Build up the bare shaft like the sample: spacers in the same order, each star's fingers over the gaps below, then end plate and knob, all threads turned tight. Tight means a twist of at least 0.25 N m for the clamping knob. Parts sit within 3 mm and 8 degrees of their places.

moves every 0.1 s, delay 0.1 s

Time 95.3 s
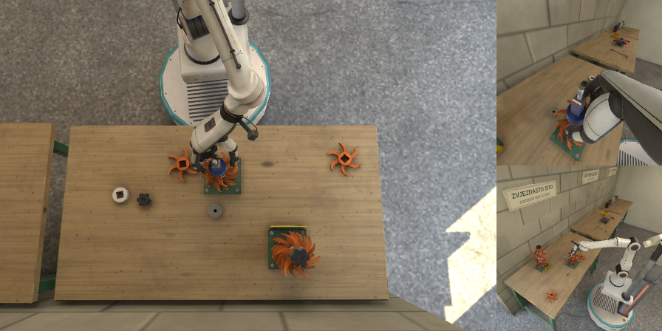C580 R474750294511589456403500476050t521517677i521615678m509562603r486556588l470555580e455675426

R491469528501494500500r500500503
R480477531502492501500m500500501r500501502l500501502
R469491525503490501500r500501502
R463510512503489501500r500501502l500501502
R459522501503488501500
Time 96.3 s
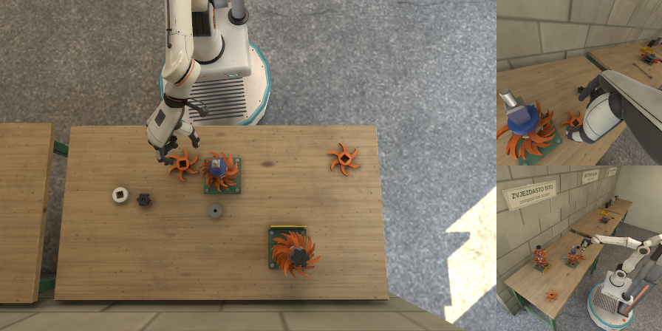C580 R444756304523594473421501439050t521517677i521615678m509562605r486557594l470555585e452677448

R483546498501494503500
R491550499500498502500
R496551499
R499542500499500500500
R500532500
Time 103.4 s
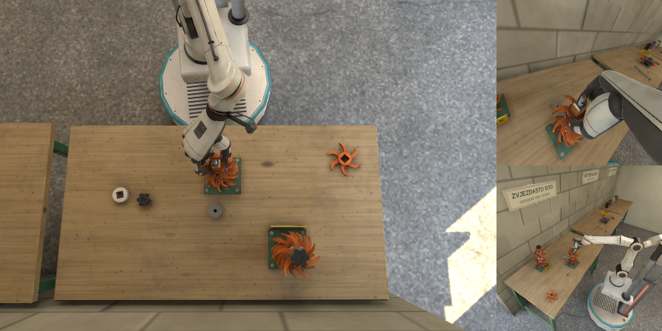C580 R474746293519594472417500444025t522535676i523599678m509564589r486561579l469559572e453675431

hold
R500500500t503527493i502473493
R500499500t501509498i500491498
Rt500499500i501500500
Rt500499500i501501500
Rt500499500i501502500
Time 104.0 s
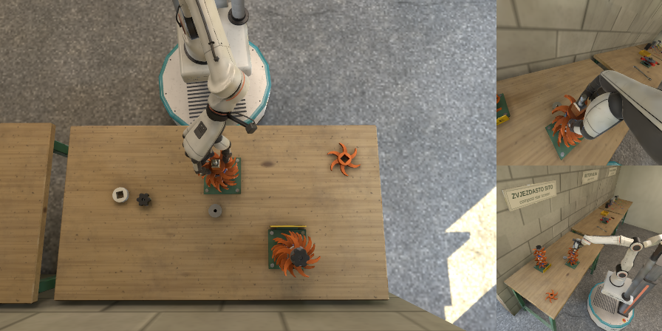C580 R474746293519594473417500444027t522534676i522600678m509564589r486561579l469559572e453675431

Rt500499500i500502500
Rt500493500i500505500m500499502r500499502l500499502
Rt500486500i499512500m500499508
R499498501t500482500i499516500m500497511r500497508l500499506
R498489502t500489500i499510500m500499510r500498505l502496506
R496479505t500496500i500503500m500500507r500496506l501498507
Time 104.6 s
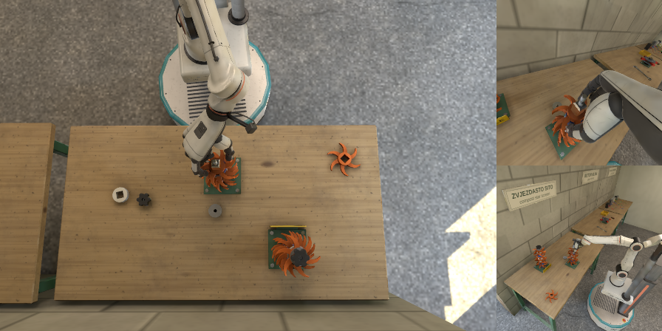C580 R474746293519594473417500444048t521519677i522614678m509562597r486559583l468558575e453675431

R489471516500501500500m500501504r500498505l501499506
R480468526500502500500m500500503
R467477523500502500500r500500503
R456490512500503500500r500501502l501500501
R451503498500503500500r500501502
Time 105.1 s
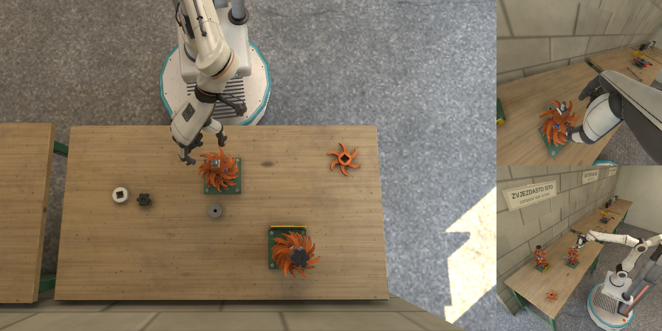C580 R463732302518594472416500446053t521515677i522617678m509562605r486556592l470556584e450676443

R452512489500503500500l500500501
R451518484500503500500
R451518483500504501500
R451518483499504501500
R452517483499504501500
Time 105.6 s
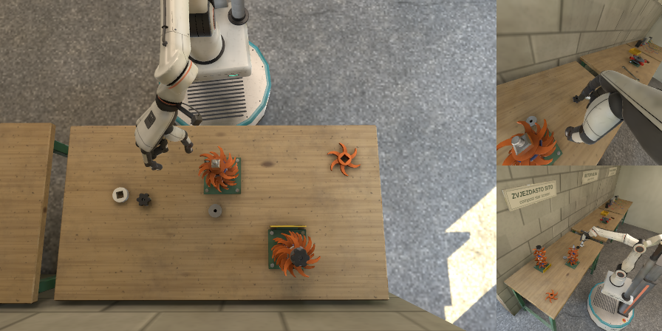C580 R437740295518594471413501451053t521515677i522617678m509562605r486557593l470556585e453675437

R451517483499505501500
R451518483499505501500
R452518483498505501500
R452518483498505501500
R452518483499505501500
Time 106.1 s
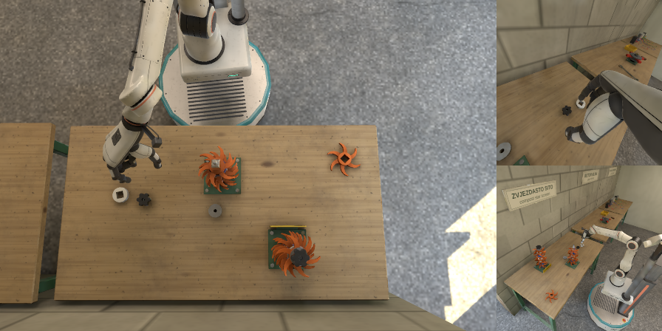C580 R410749286516594469410501457053t521515677i522617678m509562605r486557593l470556585e451676423

R452518483499504501500
R452521483499504501500
R455526485498505501500
R464534488
R473542491499503502500
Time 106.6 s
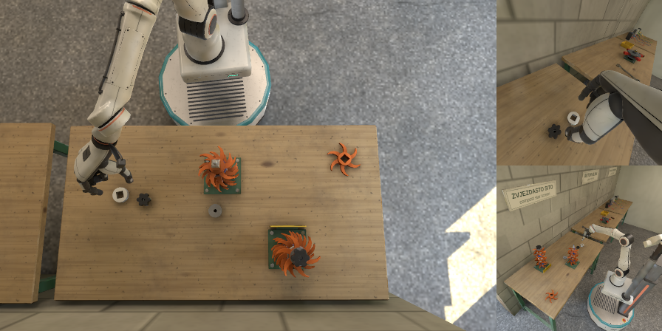C580 R385762277514594468407501463053t521515677i522617678m509562605r486557593l470556585e443679407

R484549494
R492551497499502501500
R497543499
R500531500
R501516501
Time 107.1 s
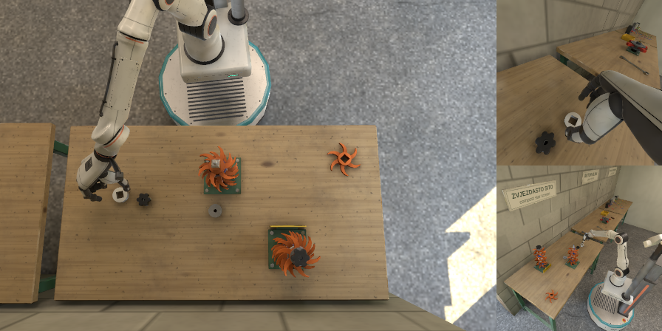C580 R379786274513593467406501466053t521515677i522617678m509562605r486557593l470556585e438683397

R501506501
hold
hold
hold
hold
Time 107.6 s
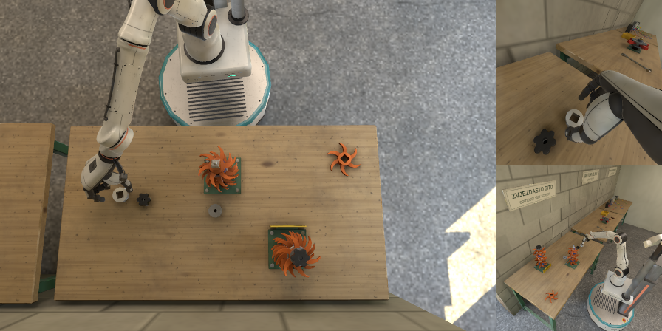C580 R379789274512593467406500466053t521515677i522617678m509562605r486557593l470556585e438683397

R501499501
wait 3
R500506501t500505500i500495500
R500513502
R500519502t500505500i500495500
R500519502t500503500i500497500
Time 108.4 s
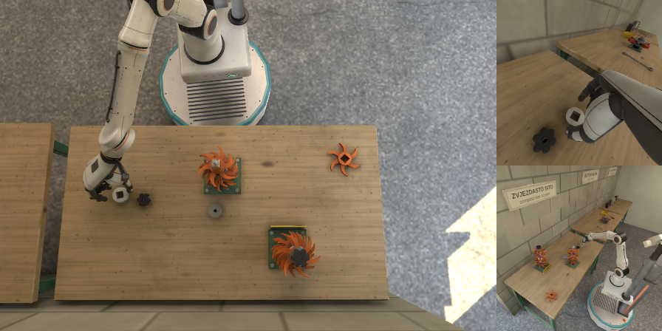C580 R379794275512593467406500466046t522520677i522612678m509562605r486557593l470556585e437684395

R500515502t500512499i500488499m500500497r500501497l501500497
R500510501t500501500i500498500m499500500r500500501l501500500
Ri500503500
R501501501m500500502
hold
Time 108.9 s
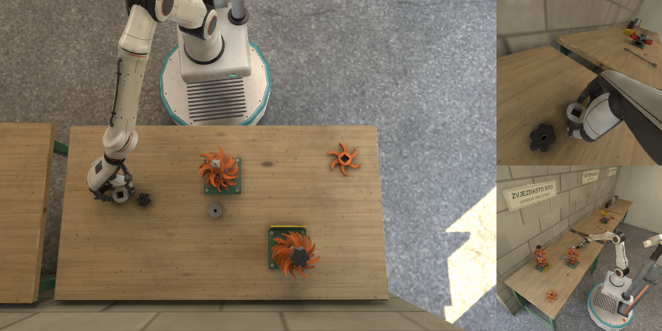C580 R379799275513593467406500466041t522524676i522610678m508562605r486557594l470556585e436685393

Rt499497500i499501500
Rt499503500i499498500
Rt499509500i499492500
R500501501t499512500i500488500
Rt499501500i500497500
Rt501514498i502486498m500500498r500500498l500500498
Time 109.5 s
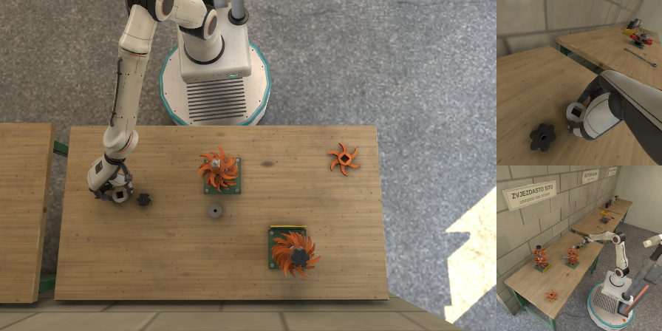C580 R379799275513593466406500466032t522530677i521604678m509562606r486557594l470556585e436685393

Rt502529493i504473493m500499495r500500496l500500496
Rt503540488i505463488r500500496l501500496
Rm500500495r500500496l501501496
Rt502541487i504463488m500500495r500500496l501501496
Rt503540488m500500496r500500496
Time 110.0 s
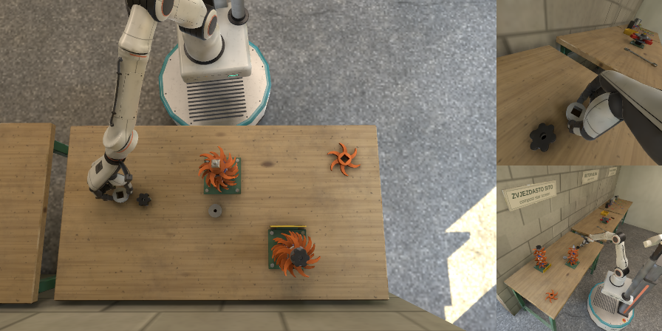C580 R379799275513593467406500466029t522532676i521601678m509561598r486557588l470556579e436685393

R500501501m500500496r499501496l500501497
R500500501t502538488i506465489m500500496r499501496l500501497
R501491501t502537489i506466490m500500496r500501496l500501497
R504480502t502536490i506467491m500501496r500501497l500501497
R513468503500499500500t502535490i505468491r500502497
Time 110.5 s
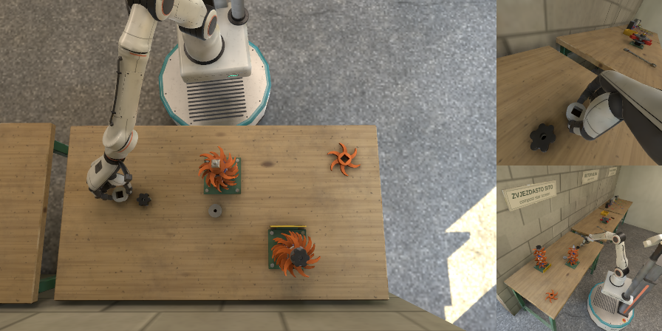C580 R379797275512593467406500466029t522532676i521602678m509561592r486558582l470558574e437685393

R522464505500498500500m500502498l500501498
R531463506500497500500t502534491m500502498r499502499
R537464507500497500500
R538464508r499502499
R538464508501498499500
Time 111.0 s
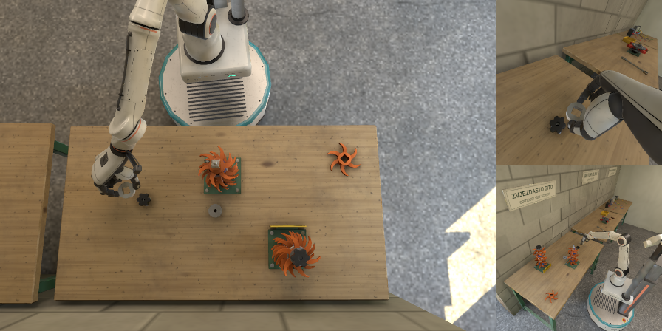C580 R396776278513593466407499463030t522532677i522602678m509564589r486560580l469559572e446678409

R538464508
R538463507
R537462507500501499500
R536462507500502499500
R537461508501503499500
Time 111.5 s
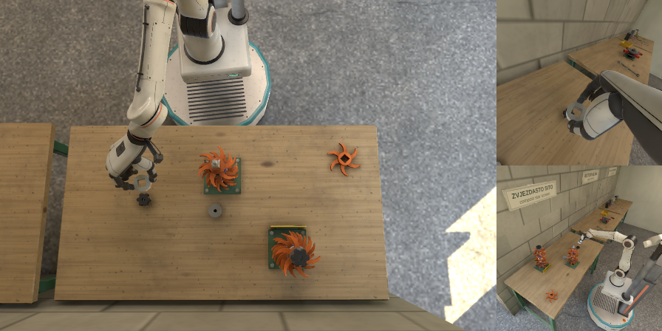C580 R414758282513593466407499464030t522532677i522602678m509564589r485561579l469559572e451676419

R535461508501505499500
R535460507501506499500
R535461507501506499500
R537463507501505499500
R539465507501505499500t503533490i503469491
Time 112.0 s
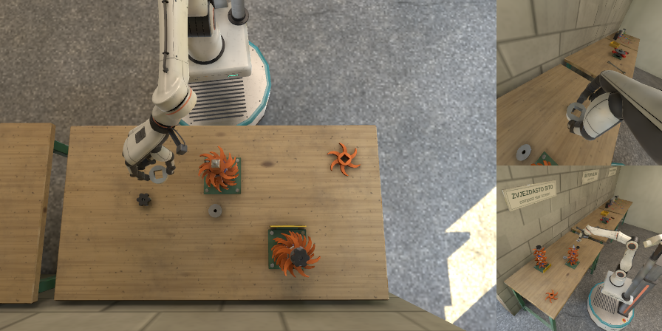C580 R433737286509593465404499474030t522532677i522602678m509564589r485561579l469559572e453675425

R542467508501505499500
R544471508501505499500
R546476509501505499500t503535490i505467491
R547481509501504499500
R549485509501503499500
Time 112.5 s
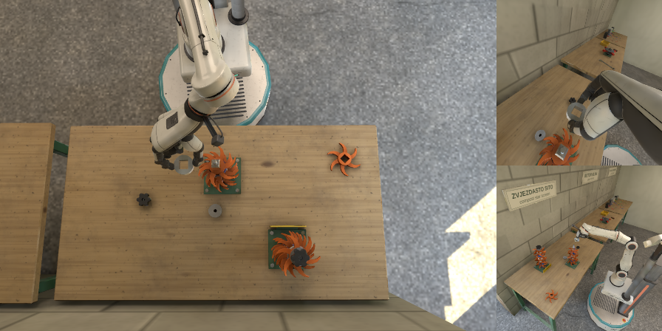C580 R459720291505593464401500485030t522532676i520602678m509564589r485561579l469559572e456676422

R546490509501502499500
R535499507500502499500
R521507504t503534491i505468491
R509507501
hold
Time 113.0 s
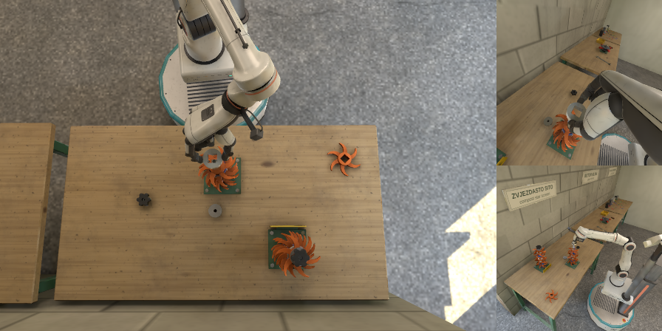C580 R475720293504593464401500488030t522532676i521602678m509564589r485561579l469559572e459676418

hold
R499499501
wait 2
R499500501
R498500501t503533491
hold
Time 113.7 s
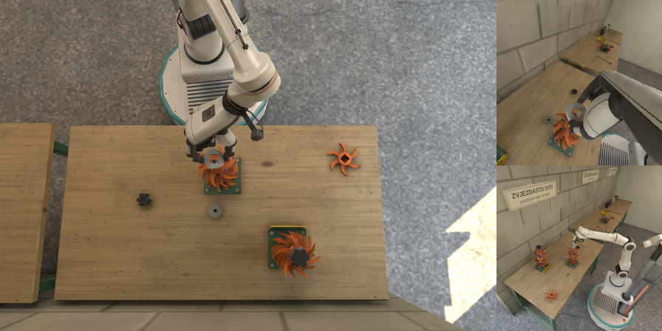C580 R475720293505593464401501487030t522532676i521602678m509564589r485561579l469559572e459676418

hold
hold
R499509500500500501500
R499519500
R500525500
R499523501
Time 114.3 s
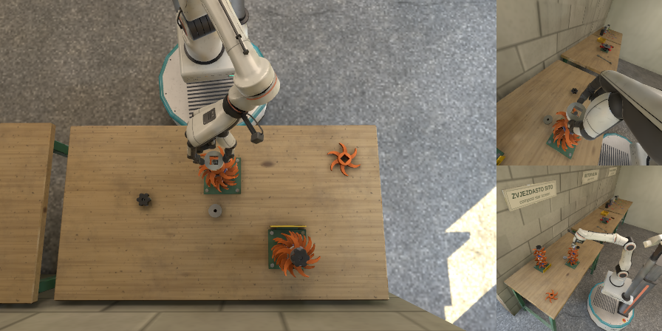C580 R474727293504593464401500487030t522532676i521602678m509564589r485561579l469559572e459676418

R499519501
R499515501
R499517501
R499520501
R499517500
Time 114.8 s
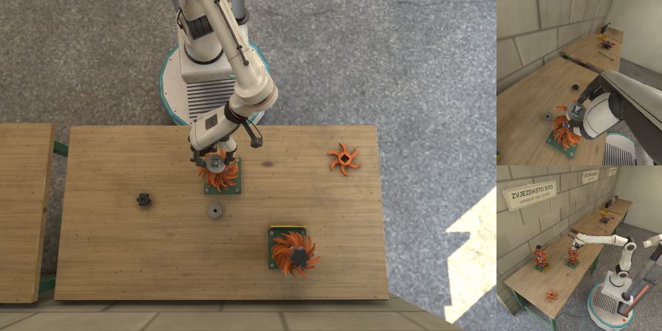C580 R474738293504593464401500487030t523532676i521602678m509564589r485561579l469559572e459676419

R499511501
R499505501
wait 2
Rt500517497i502484497
R500499501t501500500i500499500
Rt500499500i500501500
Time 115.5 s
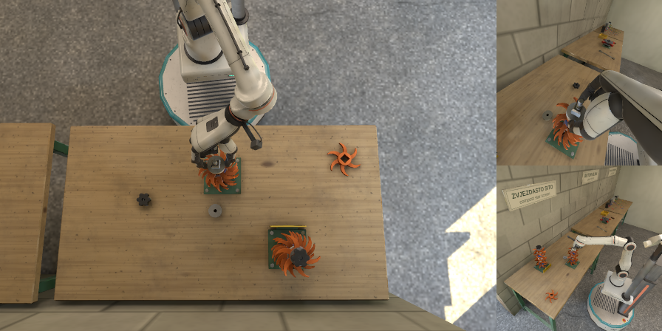C580 R474741293504593464401500487031t523531677i521602678m509564589r485561579l469559572e459676419

Rt500499500i500502500
R499499500t500499500
Rt500498500i500502500
Rt499491500i500508500m500498506r500498505l501498505
Rt499488500i500512500m500497510l500498505
R499498501t499491500i500508500m500499512r501496506l501498508
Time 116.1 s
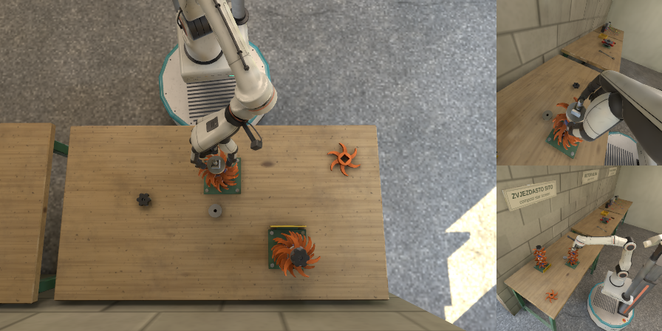C580 R474741293504593464401500487041t522524677i521610678m509562592r486559583l469558575e459676418

R499490503m500500509r500498507l501499506
R499480506m500501506r500499506l500500504
R498472518500498501500r500501505l500500502
R497469531500496501500m500500502r500500503l501500502
R510475534500494500500r500500503
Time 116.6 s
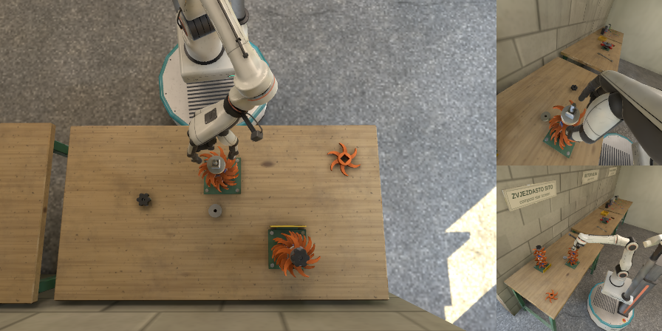C580 R474732298504593464401499485050t522517677i521616678m509562604r486557592l469556582e457676422

R527487528500493499500l501499502
R542502516501492500500
R549512506501492500500
R551517501501493500500
R551517500501492499500
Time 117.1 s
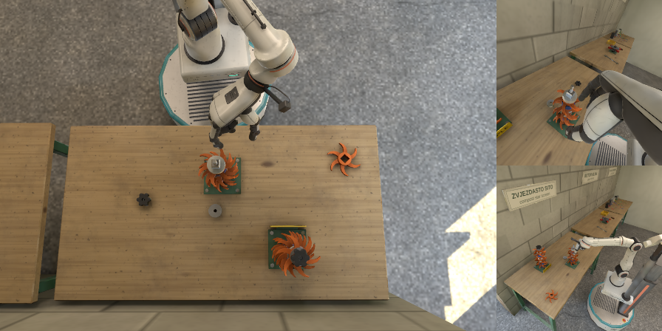C580 R493730308509593465404498473050t521517677i521616678m509562605r486557594l470555585e455675428

R552517500500492499500
R551517500500492499500
R550517500500491499500
R550516500500490498500
R551517500501490498500
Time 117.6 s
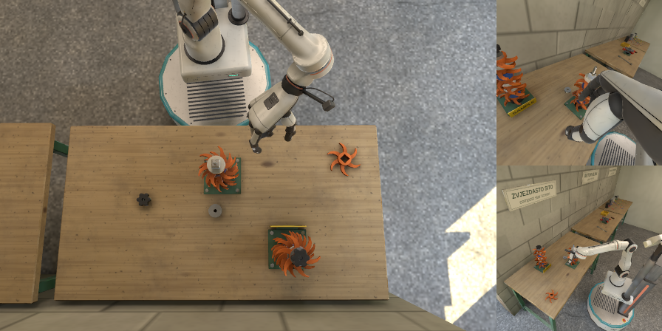C580 R521739308513593467409498459050t522517677i521616678m509562605r486557594l470555585e464677420

R552517500500490499500
R551517500500490499500
R551516500500490498500
R551516500500490498500
R551516500500490499500
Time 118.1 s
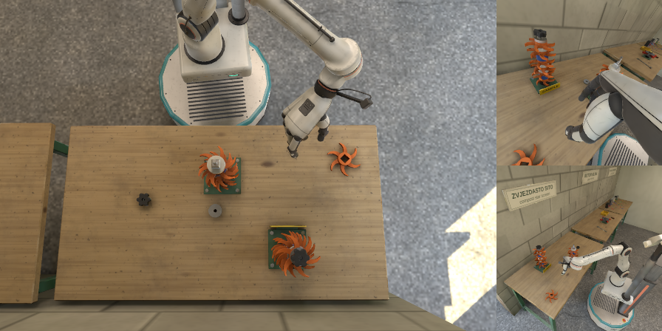C580 R549748309519594471417499444050t522517677i521616678m509562605r486557594l470555585e477680413

R551516500500490499500
R552517500500490498500
R550521499500490498500
R547525500500491498500
R540533500499492499500
